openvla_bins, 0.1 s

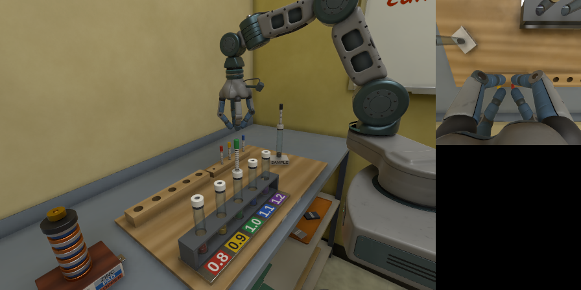R 66 -74 790, 6 93 35, -99 9 -5, 23, tips 0 -21 157, 21 0 157, 0 21 157, -21 0 157. Base. Camera 424, -6 -93 -36

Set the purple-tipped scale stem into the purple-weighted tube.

129 127 146 128 128 128 36 128 128 128 128 128 128 128 128 128 128 128 128 128 128 128
